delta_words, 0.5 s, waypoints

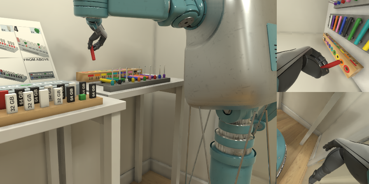R 533 540 1109, 0 100 1, -61 -1 80, 96, tips 15 -12 123, 21 106 124, 4 106 125. L -219 -8 1038, -55 74 40, -57 1 -82, 11, tips 15 -34 124, 24 -59 125, 7 -60 125. Base. Camera 962, 0 19 98, 100 -2 0

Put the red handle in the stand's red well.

R right 0t500500500i500500500 L left 43 down 47 away 29 tipaway 8 ccw 2 tipleft 13 close 11t501491497i499505498m500504498 B500500500
